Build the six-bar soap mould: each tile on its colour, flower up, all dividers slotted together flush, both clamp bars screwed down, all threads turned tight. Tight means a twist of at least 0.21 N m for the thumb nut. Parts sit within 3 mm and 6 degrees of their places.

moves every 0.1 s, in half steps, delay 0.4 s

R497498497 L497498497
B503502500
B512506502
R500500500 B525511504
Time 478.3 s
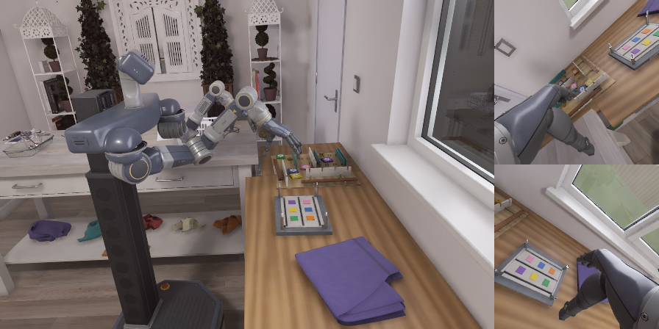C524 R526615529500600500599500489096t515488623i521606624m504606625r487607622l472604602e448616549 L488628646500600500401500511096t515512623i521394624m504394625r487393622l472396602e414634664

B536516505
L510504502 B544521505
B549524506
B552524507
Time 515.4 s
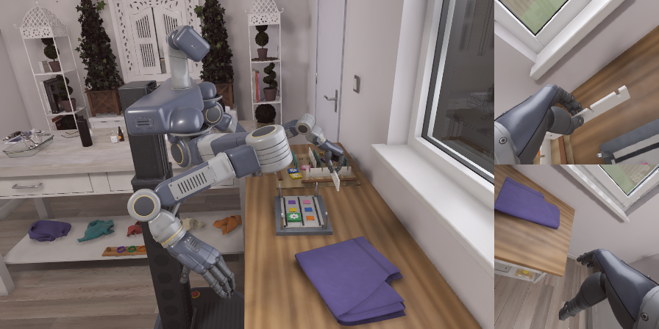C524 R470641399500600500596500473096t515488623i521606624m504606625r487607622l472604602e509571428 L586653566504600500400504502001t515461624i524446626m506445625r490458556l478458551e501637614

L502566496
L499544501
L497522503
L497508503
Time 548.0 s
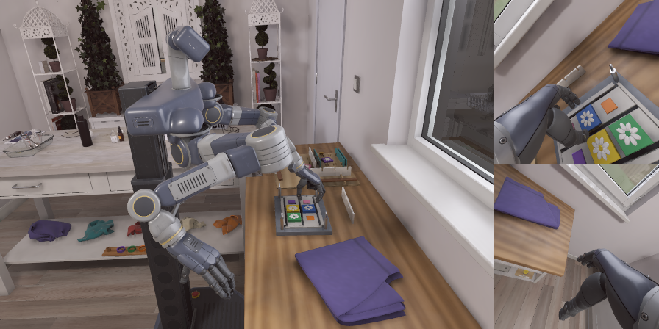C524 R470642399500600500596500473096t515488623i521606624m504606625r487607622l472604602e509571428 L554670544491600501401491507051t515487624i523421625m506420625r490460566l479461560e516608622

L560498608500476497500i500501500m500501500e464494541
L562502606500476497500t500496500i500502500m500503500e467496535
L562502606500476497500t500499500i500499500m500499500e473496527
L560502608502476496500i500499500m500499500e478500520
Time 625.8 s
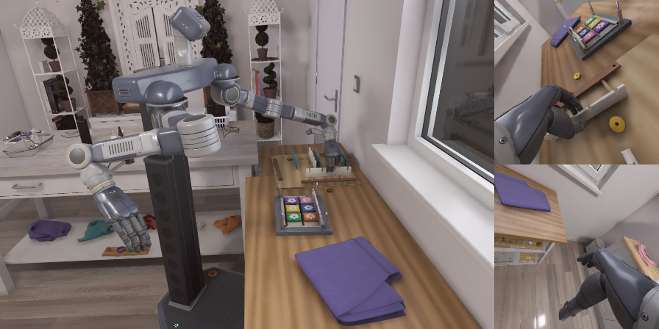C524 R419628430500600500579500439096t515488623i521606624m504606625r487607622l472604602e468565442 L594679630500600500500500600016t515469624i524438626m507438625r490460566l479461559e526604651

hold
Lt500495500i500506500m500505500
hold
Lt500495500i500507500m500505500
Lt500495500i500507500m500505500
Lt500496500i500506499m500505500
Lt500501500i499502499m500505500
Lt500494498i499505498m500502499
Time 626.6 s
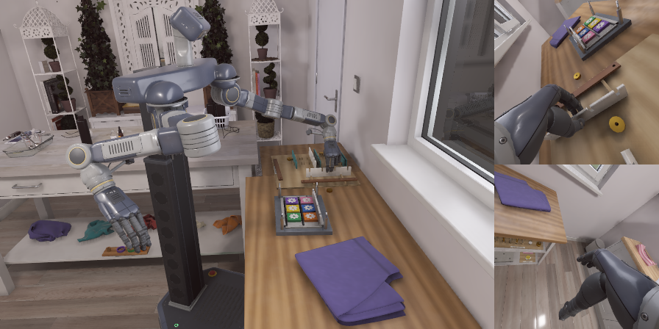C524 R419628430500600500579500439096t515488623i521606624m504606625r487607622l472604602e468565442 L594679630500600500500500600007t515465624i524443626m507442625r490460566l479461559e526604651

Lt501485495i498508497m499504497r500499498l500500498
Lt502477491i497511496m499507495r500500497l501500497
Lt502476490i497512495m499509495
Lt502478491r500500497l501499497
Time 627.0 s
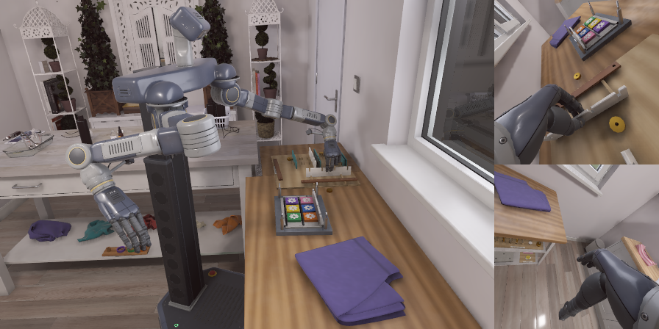C524 R419628430500600500579500439096t515488623i521606624m504606625r487607622l472604602e468565442 L594679630500600500500500600004t515465625i524446626m507446626r490460566l479461559e526604651

Lr500500497
Ll500500498
Lr500500497l500500498
hold
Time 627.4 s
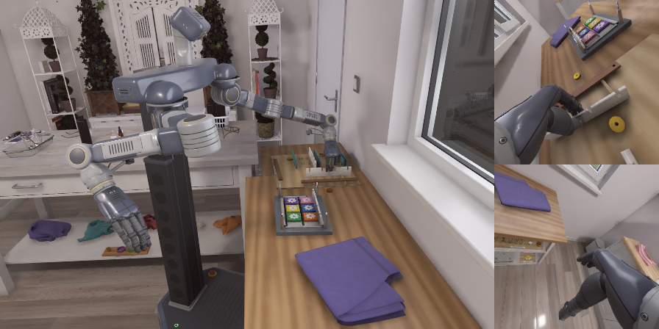C524 R419628430500600500579500439096t515488623i521606624m504606625r487607622l472604602e468565442 L594679630500600500500500600000t515462624i525447626m507446625r490460562l479461556e526604651

L497494500t503478491r500499497l500499498
L497488500
L497476500
L496460498r500499499l500499499
L492444488500494500500
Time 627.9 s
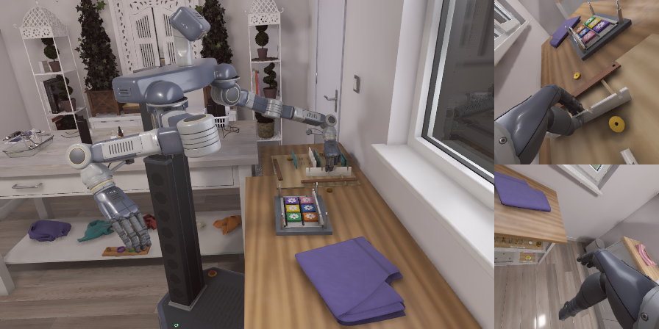C524 R419628430500600500579500439096t515488623i521606624m504606625r487607622l472604602e468565442 L593679630500600500500500600000t515462624i525447626m507446625r490460559l479460553e525604651

L483432469500482500500
L471430453500472500500r499499499l500499499e445486555
L459446434500462500500e438492551
L450464416499454501500e439502540
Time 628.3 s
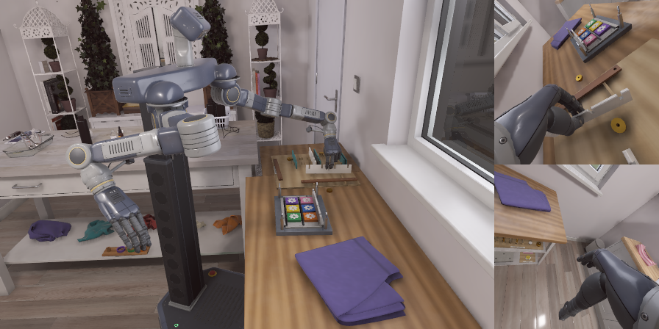C524 R419628430500600500579500439096t515488623i521606624m504606625r487607622l472604602e468565442 L593674630500600500500500600000t515462624i525448626m507446625r490459557l478459552e524602653

L448476404497452500500e446502530
L445484401499452499500e461496522
L444488402499452499500e475496514
L444488402497452500500e486524497
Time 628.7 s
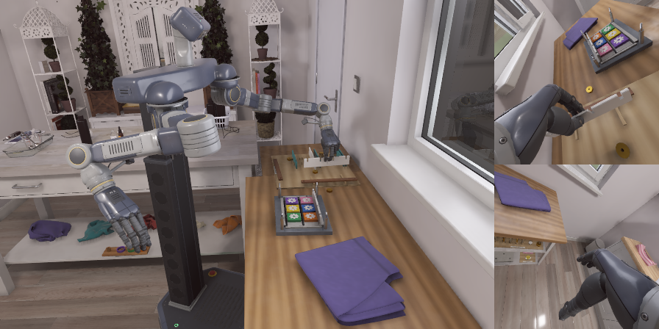C524 R419628430500600500579500439096t515488623i521606624m504606625r487607622l472604602e468565442 L588661620500600501480499598000t515462624i525448626m507446625r490458556l478458551e512600665

L444488402497452500500e491564473
L445488404497450500500e503576456
L448486404499448499500e523572442
L448488404500448497500e539568424
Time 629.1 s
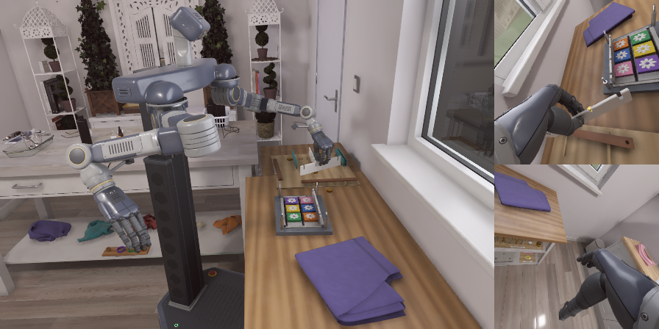C524 R419628430500600500579500439096t515488623i521606624m504606625r487607622l472604602e468565442 L576657599501600501446500584000t515462624i525448626m507446625r490458556l478458551e503599670

L448488404500448497500e553564403
L448490404499450499500t504478491m499510495r500499500e558558385
L449500408499450499500e556550374
L452514414500452500500e543540369
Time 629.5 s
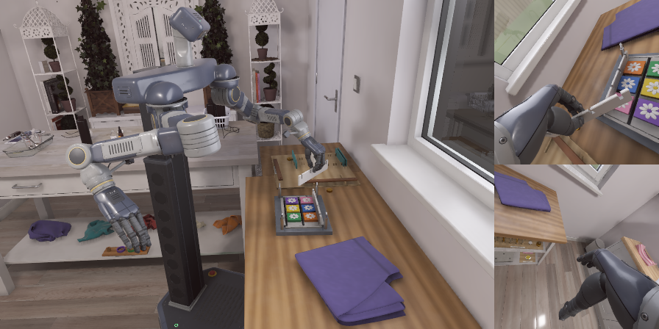C524 R419628430500600500579500439096t515488623i521606624m504606625r487607622l472604602e468565442 L564655578501600500419501559000t515462624i525448626m507446625r490458556l478458551e504614661

L458538430501458499500e518532392
L467560449501468499500e496526425
L480562472500482500500e486520464
L492552491e485514492
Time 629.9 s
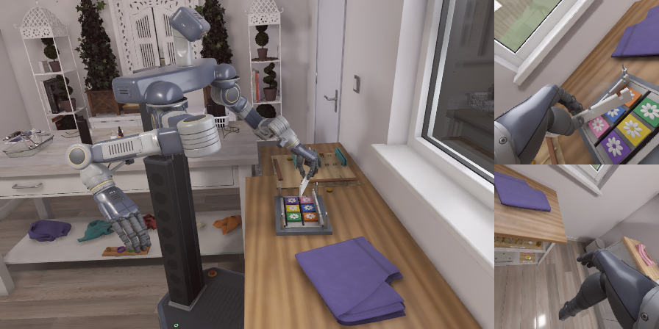C524 R419628430500600500579500439096t515488623i521606624m504606625r487607622l472604602e468566442 L553653556502600500403502524000t515462624i525448626m507446625r490457556l478458551e516627637

L497532500e490506504
L500514503
hold
L499500501
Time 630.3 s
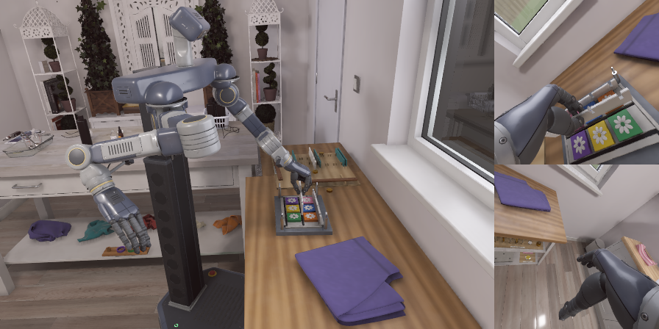C524 R419628429500600500579500439096t515488623i521606624m504606625r487607622l472604602e468565442 L546664544503600501400503500000t515462624i526448626m507446625r490457556l478458551e516633620

hold
hold
hold
hold
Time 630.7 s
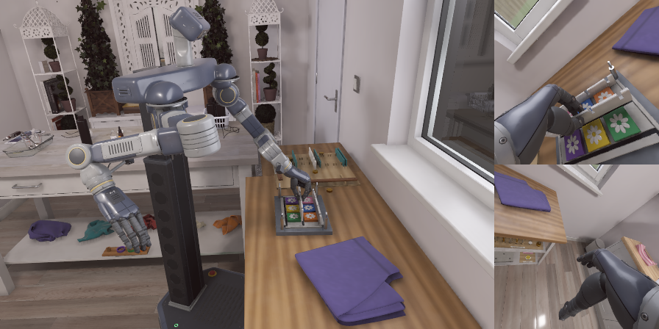C524 R419628430500600500579500439096t515488623i521606624m504606625r487607622l472604602e468565442 L546669544502600501400502499000t515462624i525448626m507446625r490457556l478458551e515634621

L500498503
L501498504
Lt505478491i495512495m498510494
hold
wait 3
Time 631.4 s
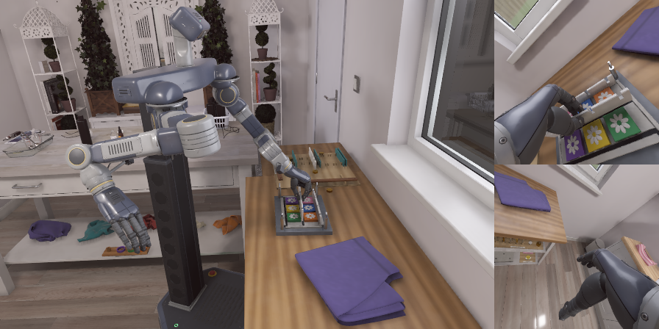C524 R419628429500600500579500439096t515488623i521606624m504606625r487607622l472604602e468565442 L546669544502600501400502500000t515462624i525448626m507446625r490457556l478458551e515634621

hold
L499504501497504497500
L499508501494506497500
L498510504494508497500
L498508504494508497500
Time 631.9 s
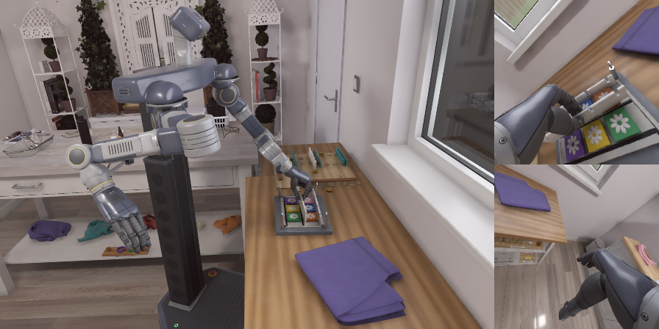C524 R419628429500600500579500439096t515488623i521606624m504606625r487607622l472604602e468565442 L546669544502600501400502500001t515462624i523446626m505446624r490457556l478458551e515634621

L497506503496506498500
L499504501497502500500
hold
Lt503478491m500509496
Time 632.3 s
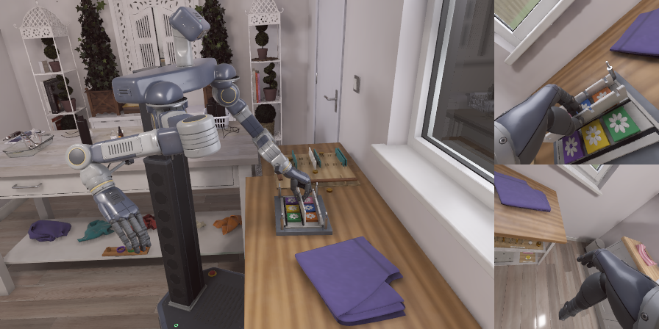C524 R419628430500600500579500439096t515488623i521606624m504606625r487607622l472604602e468565442 L546671544505600498400505505001t515462624i523446626m505446624r490457556l478458551e512634625

hold
hold
hold
hold
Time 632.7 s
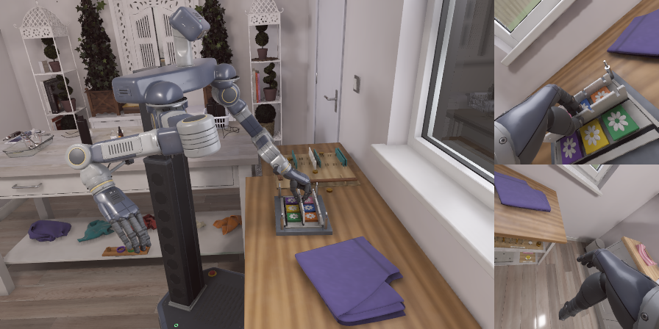C524 R419628430500600500579500439096t515488623i521606624m504606625r487607622l472604602e468565442 L546672544505600496400505506001t515462624i523446626m505446624r490457556l478458551e512634626

hold
L497500503501500499500
L497502503503498497500
L497504503
L499504501
L499504501
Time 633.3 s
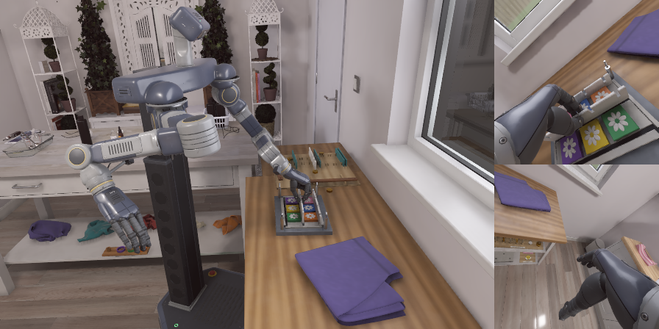C524 R419628430500600500579500439096t515488623i521606624m504606625r487607622l472604602e468565442 L546672544505600496400505506001t515462624i523447626m506446625r490457556l478458551e512634626

L499504501
L500506503
L500508503
L499508501
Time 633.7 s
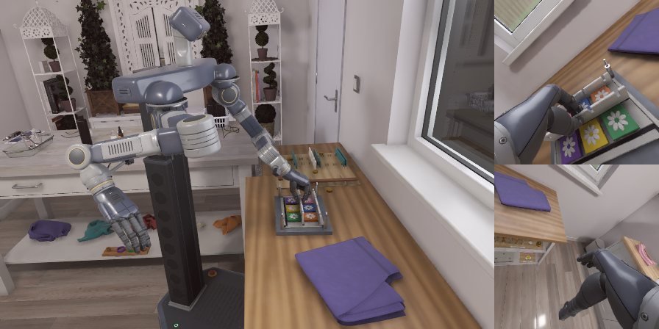C524 R419628429500600500579500439096t515488623i521606624m504606625r487607622l472604602e468565442 L546673544506600497400506505001t515462624i523447626m506446625r490457556l478458551e512635625

L497508503
L498506504
L500504503
hold
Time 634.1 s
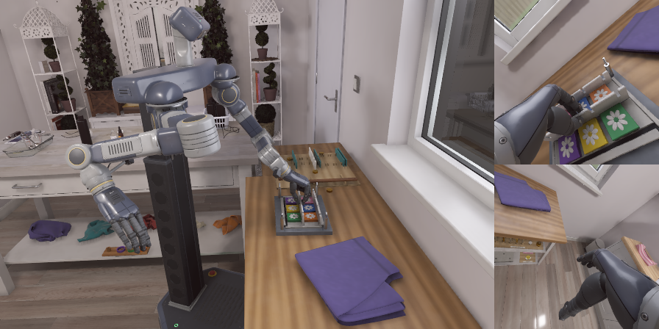C524 R419628430500600500579500439096t515488623i521606624m504606625r487607622l472604602e468565442 L546674544506600497400506505001t515462624i523447626m506446625r490457556l478458551e511635625

hold
hold
hold
hold
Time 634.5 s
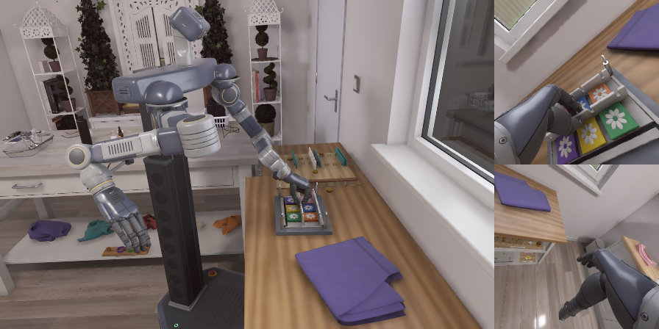C524 R419628430500600500579500439096t515488623i521606624m504606625r487607622l472604602e468565442 L546676544506600497400506505001t515462624i523447626m506446625r490457556l478458551e511635625

Lt501489496i499506498m500505498
L499498501t499500500i500501500m500501500
L499496501t500502500i500499500m500499500
L500496503t500502500i500497500m500497500
L500494503t500503499i500495500m500496499
L500490503t500505500i500491500m500494500r500501502l500501501
L497486503t500504500i500494499m500495500r500500504l501502505
L498484504r500501504l500501503
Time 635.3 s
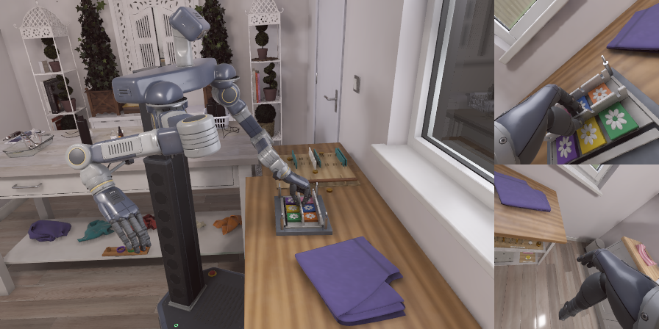C524 R419628430500600500579500439096t515488623i521606624m504606625r487607622l472604602e468565442 L546676544506600497400506505004t514464625i524446626m506446626r490457556l478458551e511635625

L500472506r500503504l501502505
L502462514m501499500r500502504l501501504e514490506
L513462550r500502504e505484541
L524470592r500500502e485476581
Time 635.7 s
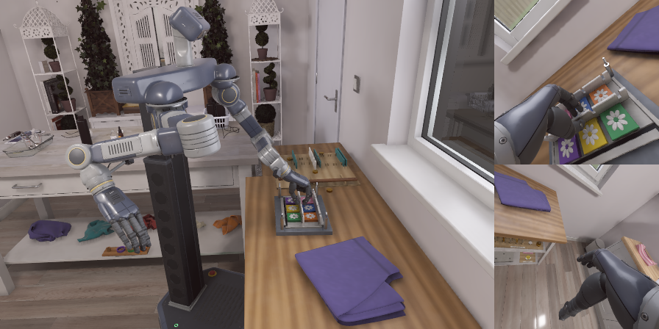C524 R419628430500600500579500439096t515488623i521606624m504606625r487607622l472604602e468565442 L546673544506600497400506505015t514469624i524438626m506439625r490458559l478459554e511635625

L529482615501498501500r500500502l500500502e470468603
L530494622r500500502e460456607
L530500622r500500502e453448605
L531502620501500501500e446442598
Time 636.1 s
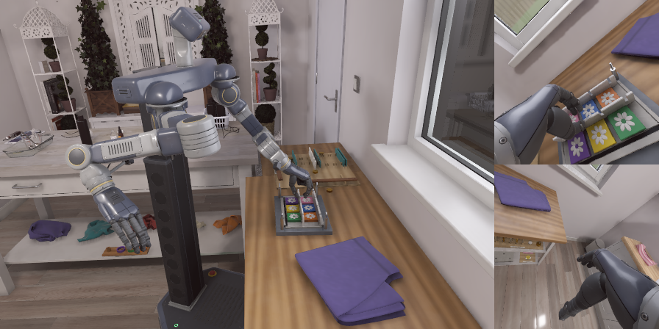C524 R419628429500600500579500439096t515488623i521606624m504606625r487607622l472604602e468565442 L547667548506600497400506505016t515469624i524438625m506438625r490460563l479461558e513633629

L531502620e441436586
L531500620500498503500
L530500622
L532500622501500501500
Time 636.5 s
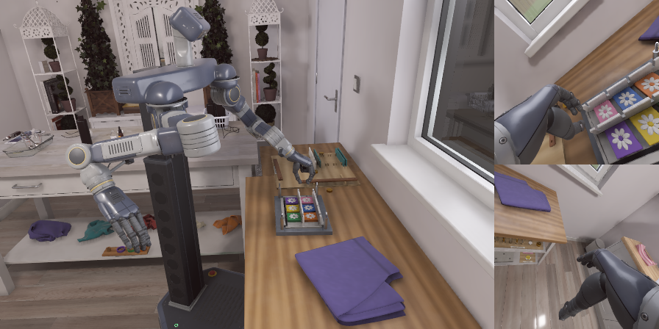C524 R419628430500600500579500439096t515488623i521606624m504606625r487607622l472604602e468566442 L554665574506600498400506505016t515469624i524438625m507438625r490460566l478461560e504624653

L532502622501500501500e458428543
L531500620501498501500e470426535
L530500619501498501500e477426529
L530502619
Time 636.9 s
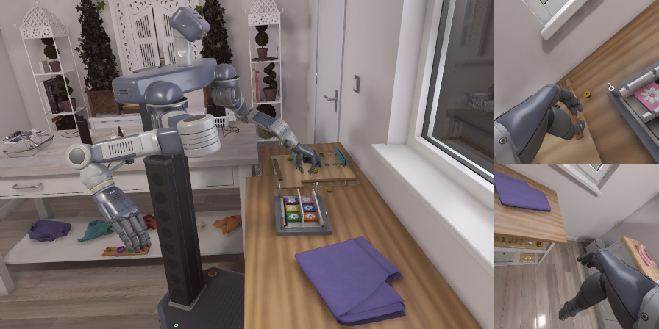C524 R419628430500600500579500439096t515488623i521606624m504606625r487607622l472604602e468565442 L562665604504600498400504504016t515469624i524438625m507438625r490460566l478461560e487606672

L530502619500500503500
L530500619
L530500613
L529500609500498500500e524450500
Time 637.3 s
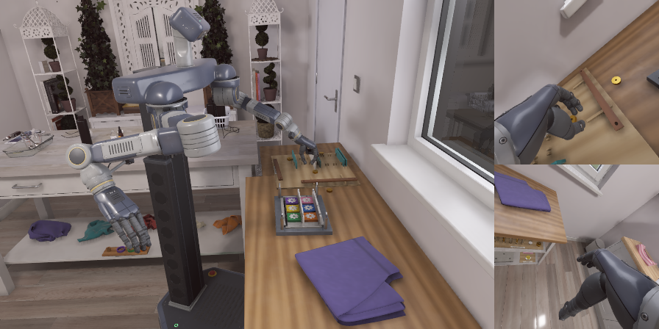C524 R419628430500600500579500439096t515488623i521606624m504606625r487607622l472604602e468565442 L568666627502600499400502503016t515469624i524438625m507438625r490460566l478461560e482593678

L526502603501498501500e507492499
L522504593e499532499
L516510574e493544498
L512514554
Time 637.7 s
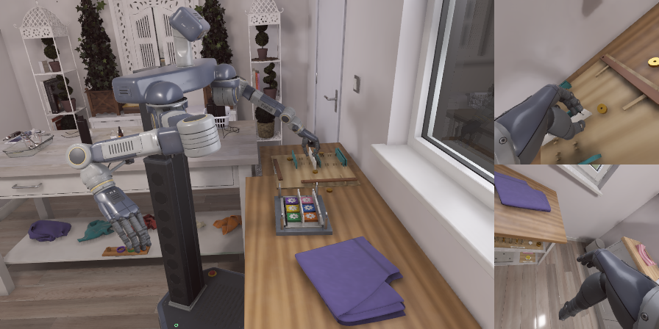C524 R419628430500600500579500439096t515488623i521606624m504606625r487607622l472604602e468565442 L576666657501600499400501503016t515469624i524437625m507438625r490460566l478461560e486575680

L506512530
L501506510
L500504500
hold
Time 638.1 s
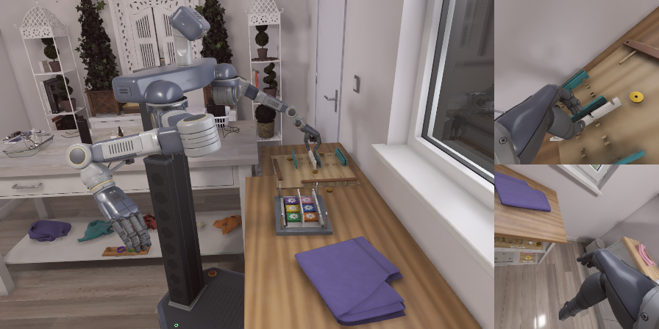C524 R419628430500600500579500439096t515488623i521606624m504606625r487607622l472604602e468566442 L581668676500600499400500502016t515469624i524437625m507438625r490460566l478461560e485583680

hold
L497498500
hold
L497498500
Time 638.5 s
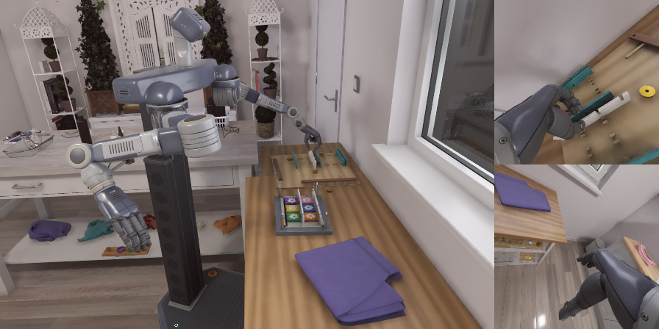C524 R419628430500600500579500439096t515488623i521606624m504606625r487607622l472604602e468566442 L582670678500600500400500503016t515469624i524437625m507438625r490460566l478461560e486585679

L496498498
hold
hold
hold
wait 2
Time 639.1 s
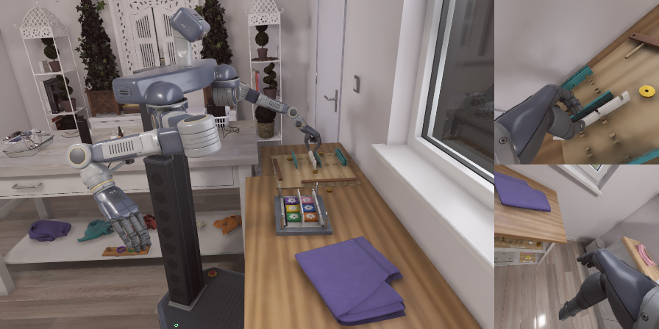C524 R419628430500600500579500439096t515488623i521606624m504606625r487607622l472604602e468566442 L581670678500600500400500503016t515469624i524437625m507438625r490460566l478461560e485585679

L499498499
Le492520497
Le485536495
Le483540494
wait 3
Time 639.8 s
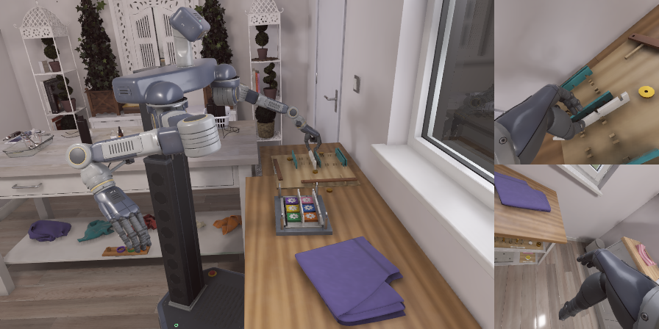C524 R419628430500600500579500439096t515488623i521606624m504606625r487607622l472604602e468565442 L582669678500600500400500503016t515469624i524437625m507438625r490460566l478461560e485586679

L497504500t500499500
L497510500t501493498i500503499m499503499r500500499l500500499
L499516499t500498500i500502500m500502500r500499500l501500500
L499518499t501494498i500502499m500503499r500500499l501500499
L499520499500498500500t501489497i499505499m500505498r500500497l501500498
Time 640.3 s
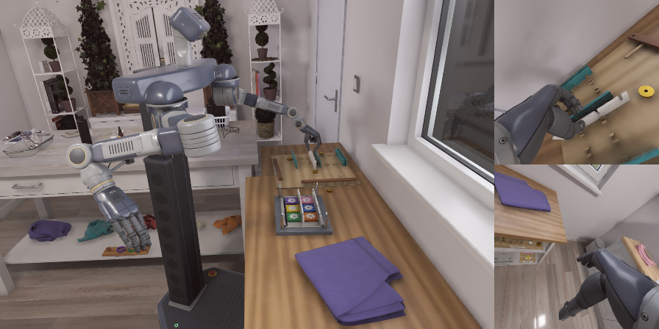C524 R419628430500600500579500439096t515488623i521606624m504606625r487607622l472604602e468565442 L581670678500600500400500503016t515469624i524437625m507438625r490460566l478461560e483591678

L497520500t500499500i499500500m500501500r500500501l500501500
L497516500t500496499i499502500m500503499r500499499l500500499
L499512501t499508503i501498502m500497502r500500502l500500502
L499508501t499507502i501499501l500500501
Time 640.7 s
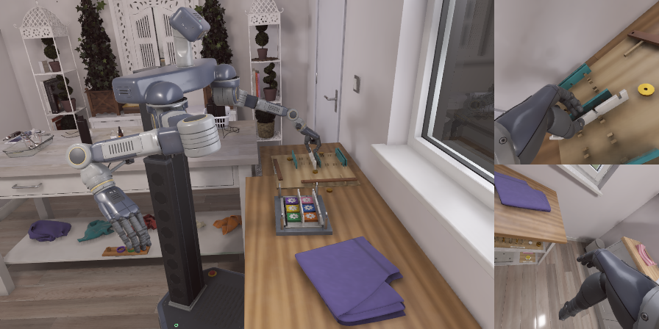C524 R419628430500600500579500439096t515488623i521606624m504606625r487607622l472604602e468565442 L581673678500600500400500503010t515465624i524440625m506440625r490460566l479461559e483594678

L497506500t499508502m500497501
Lt500503501i500499500
hold
Lt501499500
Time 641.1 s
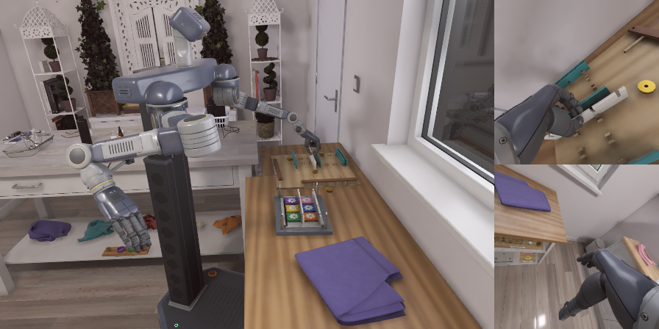C524 R419628430500600500579500439096t515488623i521606624m504606625r487607622l472604602e468565442 L581677678500600500400500502005t515461623i523441625m506442624r490460565l479461558e484596677

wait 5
Lt500494500i500506500m500505500
hold
Lt500494500i500506500m500505500
L500500500t500496500i500505500m500505500
Lt500499499i500501499m500505500
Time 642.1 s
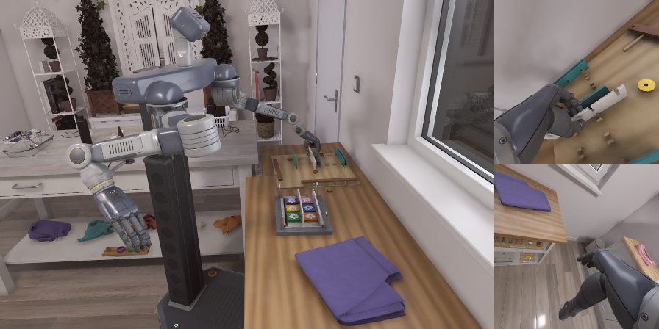C524 R419628430500600500579500439096t515488623i521606624m504606625r487607622l472604602e468565442 L581678678500600500400500502013t515467625i524440626m506439625r490460566l479461560e484597677

Lt500490497i499506498m499503498r500500499l500500499
L497500500t502481493i498508496m499506496r500500497l501500498
Lt503475490i497511496m499508495l501500497
Li497512495r500500497
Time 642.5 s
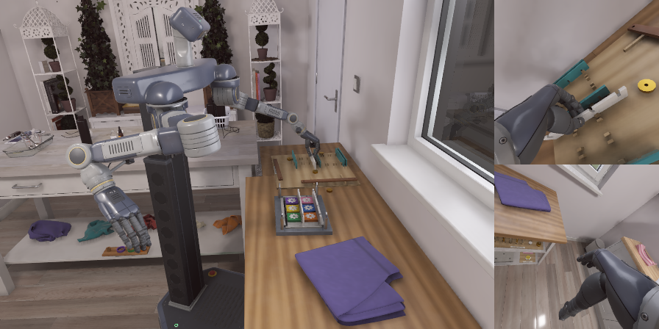C524 R419628430500600500579500439096t515488623i521606624m504606625r487607622l472604602e468565442 L581678678500600500400500502003t515463625i524445627m507445626r490460566l479461560e484597677

L497496500m499509495r500500497l501499497
L497490500r500500497
L497476500t502478491m500510495r500500497l500500498
L497462497r500500497l500500498
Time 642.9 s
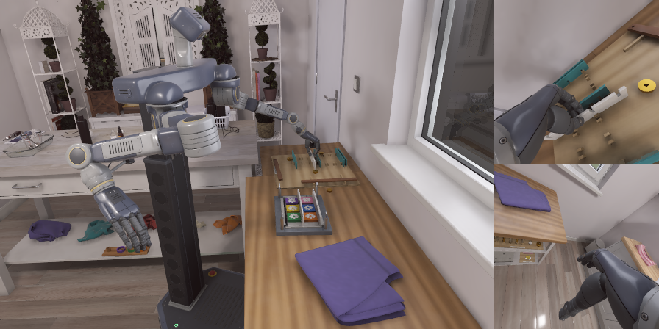C524 R419628430500600500579500439096t515488623i521606624m504606625r487607622l472604602e468566442 L581678678500600500400500502001t515461625i524446626m506445625r490460564l479461558e484597677

L489454473
L473454432501502501500r500499498l500499498
L462462402e484450512
L456474386500500503500
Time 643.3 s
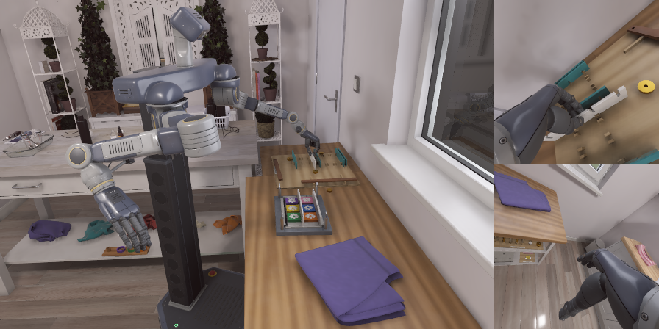C524 R419628430500600500579500439096t515488623i521606624m504606625r487607622l472604602e468566442 L581676677500600500400500502001t515461624i524445626m506445625r490460560l479460555e483595677

L455482382r499499499l500499499
L456484383499500501500e493512498
L456484383e509508498
L455486385500502503500t503478491m498510495r500499499l500499499e526500498
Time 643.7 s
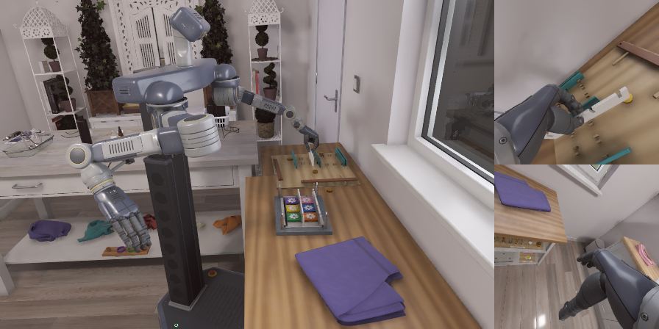C524 R419628430500600500579500439096t515488623i521606624m504606625r487607622l472604602e468565442 L576666665499600501400499503001t515461624i524446626m507445625r490460558l479460552e479586680

L453486383e537512493
L456486383498500504500e540536488
L456486383e549552480
L455486385e562554470
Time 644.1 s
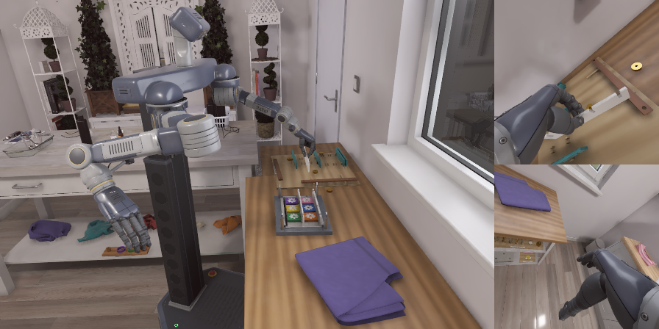C524 R419628430500600500579500439096t515488623i521606624m504606625r487607622l472604602e468566442 L567663639498600501400498503001t515461624i524446626m507445625r490459557l478459552e478587680

L453486383500502503500
L455486385
L455486385
L456486383500500503500e599562407
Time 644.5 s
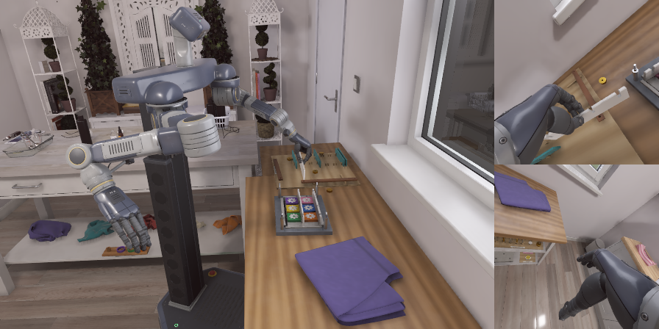C524 R419628430500600500579500439096t515488623i521606624m504606625r487607622l472604602e468565442 L557660612496600500400496503001t515461624i524446626m506445625r490458556l478458551e487594677

L455486385e596556388
L455486385e584552372
L453488383500502503500e569546362
L453494383e554536357
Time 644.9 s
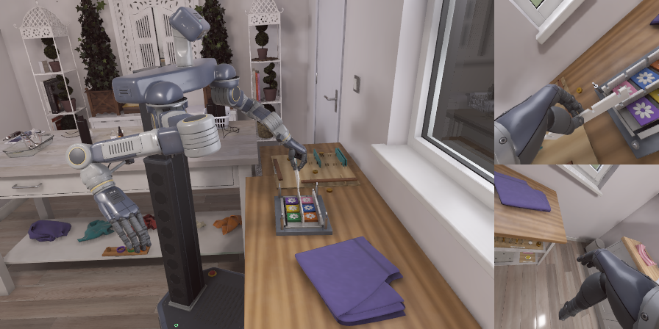C524 R419628430500600500579500439096t515488623i521606624m504606625r487607622l472604602e468565442 L547657586495600500400495504001t515461624i524446626m506445625r490458556l478458551e505608665

L459514402e530528384
L472544436e503522435
L485560468e490518480
L492558491499502501500e486512502
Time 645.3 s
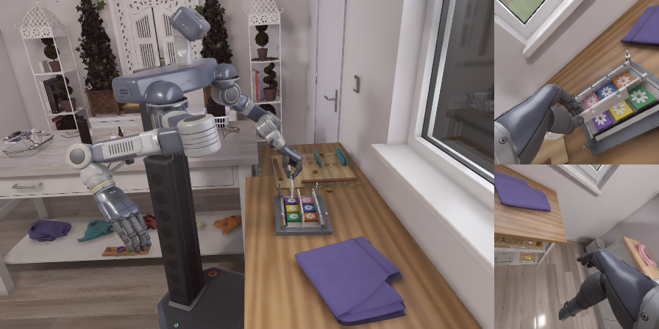C524 R419628430500600500579500439096t515488623i521606624m504606625r487607622l472604602e468565442 L537654560493600500400493504001t515461624i524446626m506445625r490458556l478458551e523620637

L499540501
L500520503
L499508501
hold
